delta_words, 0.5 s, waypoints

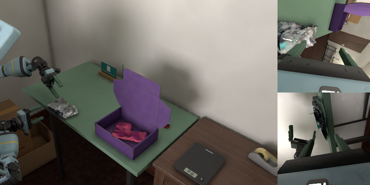R -511 974 1191, 65 5 75, -3 100 -5, 70. L -417 873 1272, 63 48 -61, 35 -88 -33, 110. Base. Camera 1000, 3 56 83, 100 -5 0

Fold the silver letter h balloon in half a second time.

R right 1 down 1 tipaway 0 L down 16 near 14 tipnear 11 cw 2 tipright 13 B499500500
